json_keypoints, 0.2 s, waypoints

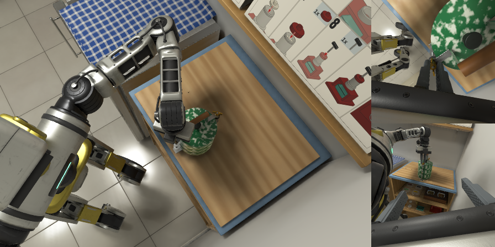R 179 -270 314, 41 90 -14, 87 -33 37, 110. L 323 239 186, 0 0 -100, 100 5 0, 13. Base. Camera 451 22 1055, -12 30 -95, 93 38 0
{"right": {"points": [130.6, -378.3, 330.8, 123.1, -248.5, 289.4, 235.9, -291.7, 337.6]}, "left": {"points": [323.1, 239.2, 306.0, 340.0, 240.1, 186.0, 307.0, 238.6, 185.9]}, "base": [0.0, 0.0, 0.000]}

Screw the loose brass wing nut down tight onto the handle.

{"right": {"points": [130.6, -378.3, 330.6, 123.1, -248.4, 289.2, 235.8, -291.6, 337.4]}, "left": {"points": [323.1, 239.5, 305.9, 333.1, 235.0, 186.0, 313.9, 243.7, 185.9]}}
